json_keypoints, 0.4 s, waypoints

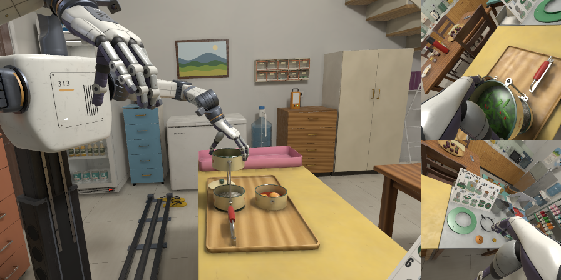R 536 -232 476, 0 0 -100, 100 0 0, 96, tips 15 -12 123, 21 106 124, 4 106 125, -13 107 122, -28 104 102. L 463 342 214, -12 -2 -99, -99 -8 13, 96, tips 15 16 121, 21 -115 117, 4 -116 120, -13 -113 118, -28 -109 99. Base. Camera 844 -547 503, -44 87 -23, 90 44 -4
{"right": {"points": [536.3, -232.4, 596.4, 478.2, -232.4, 476.4, 594.2, -232.4, 476.3], "thumb": [15.0, -12.0, 123.1], "index": [21.1, 105.6, 124.2], "middle": [4.0, 106.3, 125.3], "ring": [-12.5, 106.7, 121.6], "little": [-28.1, 104.4, 102.2]}, "left": {"points": [477.6, 344.0, 332.8, 405.4, 337.1, 221.0, 520.1, 346.4, 206.5], "thumb": [15.4, 16.4, 120.6], "index": [21.4, -115.4, 117.0], "middle": [4.4, -116.4, 120.0], "ring": [-13.0, -113.1, 118.3], "little": [-28.3, -109.4, 98.9]}, "base": [0.0, 0.0, 0.000]}

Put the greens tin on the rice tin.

{"right": {"points": [536.4, -233.3, 597.0, 478.4, -233.3, 477.0, 594.4, -233.4, 476.9]}, "left": {"points": [474.5, 343.2, 273.2, 405.3, 335.8, 159.5, 520.2, 347.6, 148.0], "thumb": [12.3, -25.6, 123.6], "index": [20.0, -94.8, 123.6], "middle": [5.7, -97.3, 122.9], "ring": [-11.0, -99.1, 122.2]}, "base": [-0.2, 0.4, 0.000]}
